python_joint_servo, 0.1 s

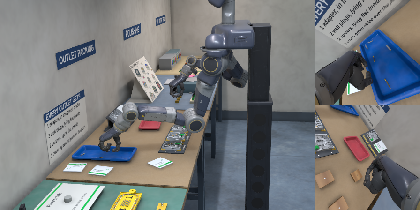R joints -65 -47 95 106 75 -77 -44, 346 -397 126, 1 0 -100, 87 49 0, 0, tips 17 39 106, 19 51 108, 6 43 69, -10 41 61, -21 40 55. L joints -17 25 41 82 0 -67 -27, 562 273 44, 1 0 -100, -100 2 -1, 8, tips 17 -31 106, 18 -63 108, 7 -44 74, -10 -40 66, -21 -39 60. Torso joints 632. Base. Camera -10 1887 756, 20 -94 -28, -98 -19 -4
right.servo_j([-1.140, -0.827, 1.650, 1.855, 1.304, -1.342, -0.775])
right.gripper.move(0.000)
right.move_thumb(0.017, 0.039, 0.106)
right.move_index(0.019, 0.051, 0.108)
right.move_middle(0.006, 0.043, 0.069)
right.move_ring(-0.010, 0.041, 0.061)
right.move_little(-0.021, 0.040, 0.055)
left.servo_j([-0.292, 0.432, 0.711, 1.438, 0.005, -1.176, -0.473])
left.gripper.move(0.008)
left.move_thumb(0.017, -0.031, 0.106)
left.move_index(0.018, -0.063, 0.108)
left.move_middle(0.007, -0.044, 0.074)
left.move_ring(-0.010, -0.040, 0.066)
left.move_little(-0.021, -0.039, 0.060)
torso.move(0.632)
base.move(0.000, 0.000, 0.000)

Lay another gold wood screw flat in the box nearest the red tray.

right.servo_j([-1.142, -0.827, 1.650, 1.854, 1.304, -1.342, -0.775])
right.move_thumb(0.018, 0.041, 0.105)
right.move_index(0.019, 0.050, 0.106)
right.move_ring(-0.010, 0.042, 0.061)
left.servo_j([-0.355, 0.481, 0.712, 1.381, -0.185, -1.108, -0.204])
left.gripper.move(0.018)
left.move_thumb(0.017, -0.024, 0.107)
left.move_index(0.017, -0.070, 0.108)
left.move_middle(0.007, -0.043, 0.073)
left.move_little(-0.021, -0.039, 0.059)
